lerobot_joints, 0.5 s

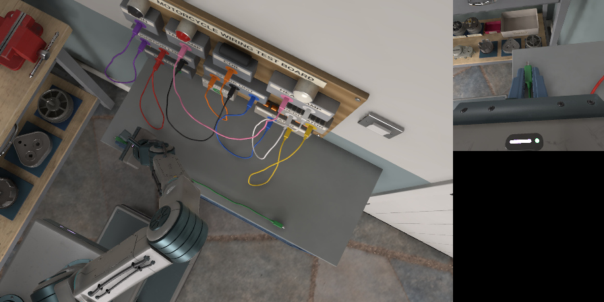R joints 38 56 39 122 -139 -25 41, 470 134 17, 1 74 -67, 100 -2 -1, 11. Torso joints 615. Base. Camera 398 -256 1335, 14 7 -99, 45 -89 0
{"j1.pos": 37.6, "j2.pos": 55.6, "j3.pos": 39.0, "j4.pos": 122.0, "j5.pos": -138.6, "j6.pos": -24.5, "j7.pos": 41.3, "grip.pos": 10, "t1.pos": 615.1, "forward.pos": 0.0, "left.pos": 0.0, "turn_left.pos": 0.0}

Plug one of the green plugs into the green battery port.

{"j1.pos": 39.8, "j2.pos": 50.5, "j3.pos": 41.7, "j4.pos": 125.1, "j5.pos": -134.5, "j6.pos": -24.1, "j7.pos": 42.6, "grip.pos": 0, "t1.pos": 615.1, "forward.pos": 0.0, "left.pos": 0.0, "turn_left.pos": 0.0}
